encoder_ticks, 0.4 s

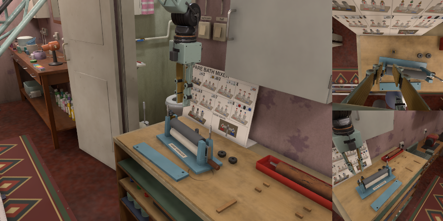R joints -11 42 86 0 52 21, 879 164 196, -1 0 -100, -18 -98 0, 38. Torso joints 164. Base. Camera 151 -632 591, 58 72 -38, 78 -62 0
1925,2531,3026,2052,2640,2284,38,164,0,0,2048

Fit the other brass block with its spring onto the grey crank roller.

1954,2610,2984,2051,2598,2257,38,164,0,0,2048
